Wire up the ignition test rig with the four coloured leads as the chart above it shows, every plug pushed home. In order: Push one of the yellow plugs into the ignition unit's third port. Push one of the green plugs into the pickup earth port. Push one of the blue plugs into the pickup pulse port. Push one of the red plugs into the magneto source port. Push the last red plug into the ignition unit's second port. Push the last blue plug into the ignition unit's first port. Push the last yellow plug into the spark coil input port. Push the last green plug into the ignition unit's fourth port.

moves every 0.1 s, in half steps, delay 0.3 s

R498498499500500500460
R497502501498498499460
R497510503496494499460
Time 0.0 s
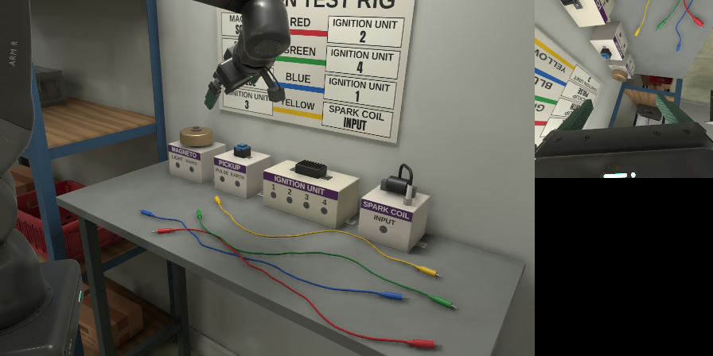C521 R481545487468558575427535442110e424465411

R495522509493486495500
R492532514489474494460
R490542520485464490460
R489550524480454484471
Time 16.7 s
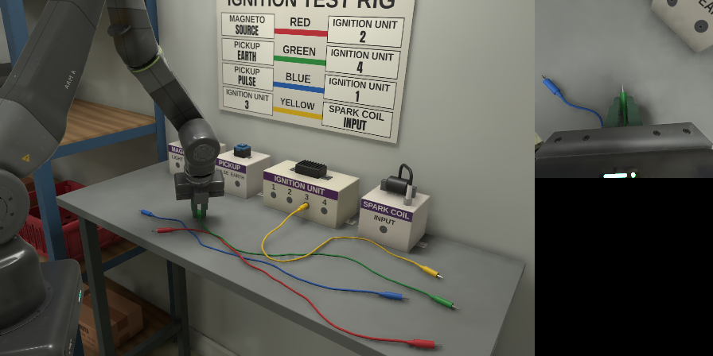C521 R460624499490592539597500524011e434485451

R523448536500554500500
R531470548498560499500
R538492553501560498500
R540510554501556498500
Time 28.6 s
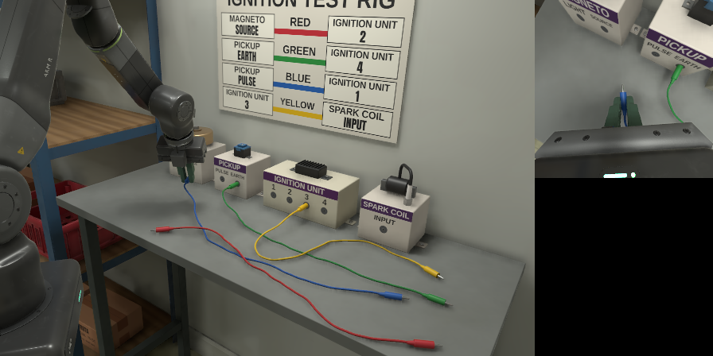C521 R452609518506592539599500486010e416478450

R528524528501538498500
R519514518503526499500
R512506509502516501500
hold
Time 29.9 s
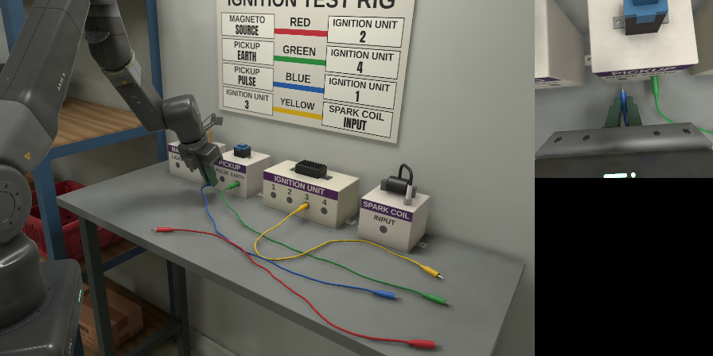C521 R465616530524592532580500440010e419489464

R506498507
R505498504
R503498503
hold
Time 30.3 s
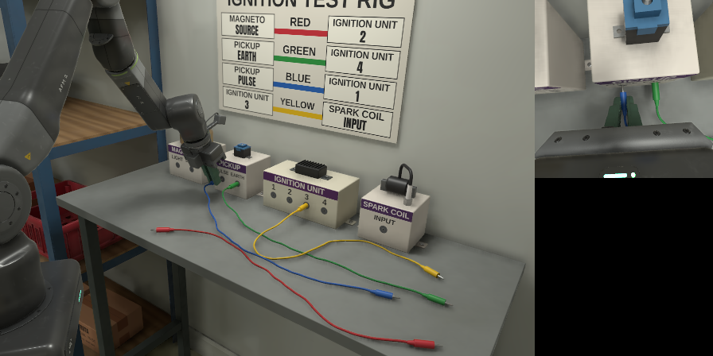C521 R466616532524592532580500440010e420491465

hold
R504498506
R507498509
R510498514503500497500
R513498518
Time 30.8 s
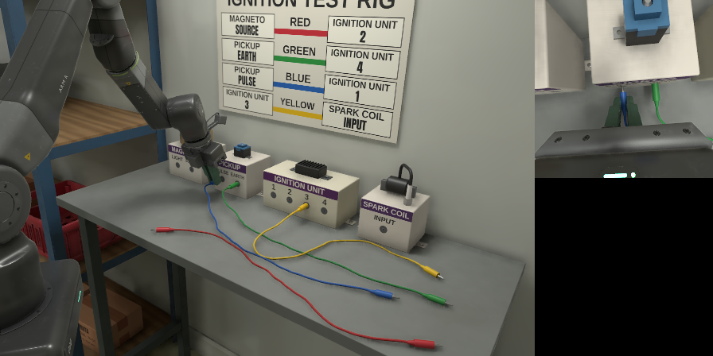C521 R466616533524592531580500440010e420491466

R513496518
R516496521505500498500
R519496524
R520496527508498495500
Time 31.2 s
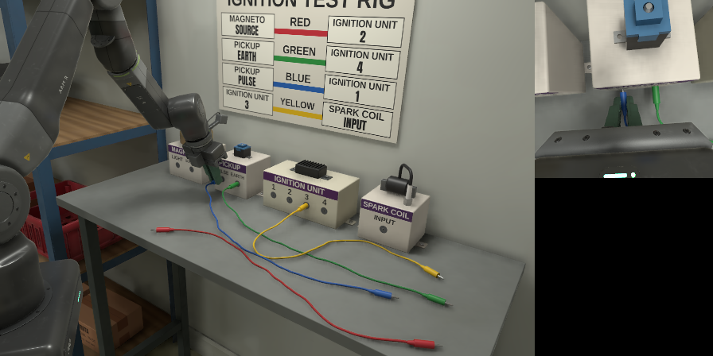C521 R467616534524592531580499440010e420492466

R520498527508498495500
hold
hold
R516496521
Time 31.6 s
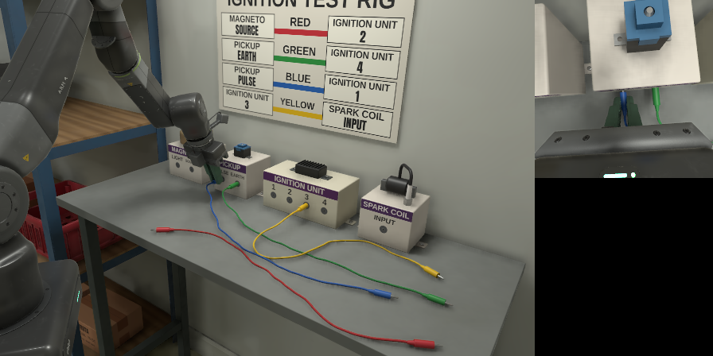C521 R468616534524592531580499440010e420492467

hold
R513496516
R508498512505500498500
R505498508
R503498503
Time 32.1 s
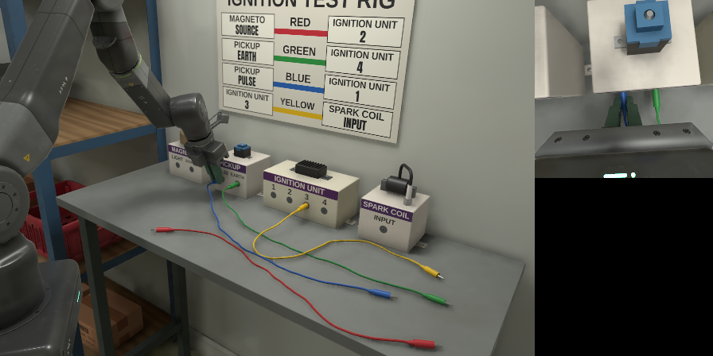C521 R468616535524592531580499440010e421492467

R500498500503500499500
R497498497
R498498495500500500500
hold
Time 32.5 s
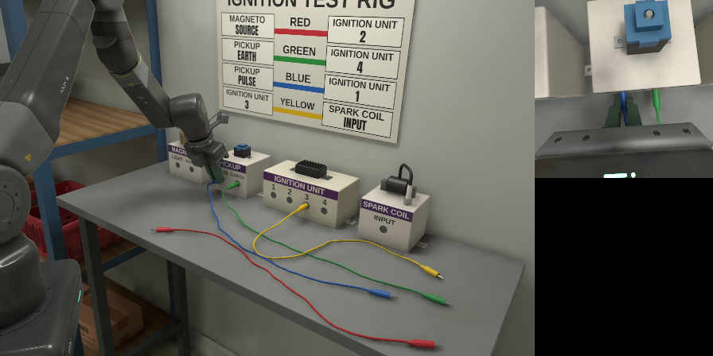C521 R468616535524592532580500440010e420492467

hold
R498498495500500500514
hold
hold
hold
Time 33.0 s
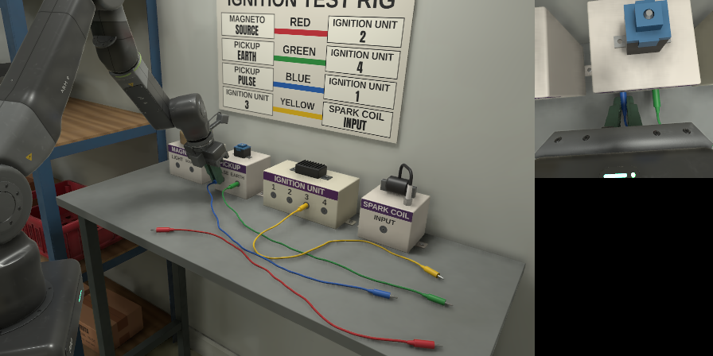C521 R468616535524592532580500440010e420492466

hold
hold
R496492494500494500500
R493484491500488500500
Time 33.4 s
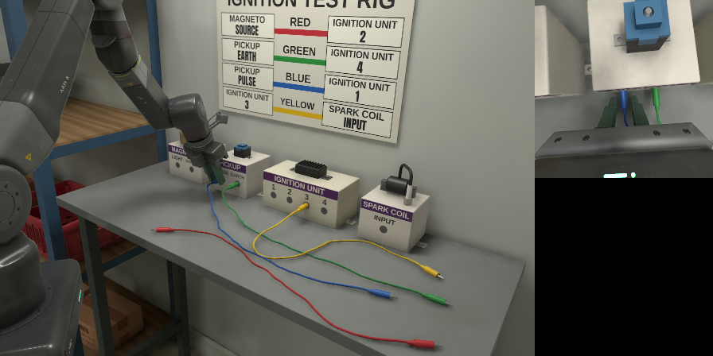C521 R468616534524592532580500440024e420492466

R486476480500476500500
R480472469500462500500
R473470458500448500500
R468474449500440500500
R466482444500434500500
